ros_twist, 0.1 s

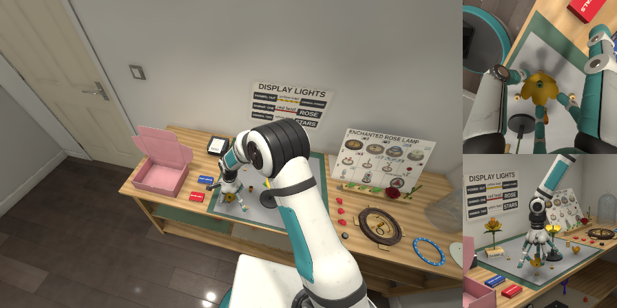R 481 329 86, 1 0 -100, 95 -32 1, 66, tips 0 -41 147, 105 -34 135, 24 33 146, -24 33 146, -105 -34 136. Base. Camera 19 209 936, 64 16 -75, 24 -97 0

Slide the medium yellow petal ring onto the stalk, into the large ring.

twist: {linear: {x: 0.040, y: -0.124, z: 0.193}, angular: {x: 0.00, y: 0.00, z: 0.00}}
gripper: {position: 0.051}
thumb: {thumb_x: 0.000, thumb_y: 0.000, thumb_z: 0.000}
index: {index_x: 0.000, index_y: 0.000, index_z: 0.000}
middle: {middle_x: 0.000, middle_y: 0.000, middle_z: 0.000}
ring: {ring_x: 0.000, ring_y: 0.000, ring_z: 0.000}
little: {little_x: 0.000, little_y: 0.000, little_z: 0.000}
cmd_vel: {linear: {x: 0.000, y: 0.000}, angular: {z: 0.00}}
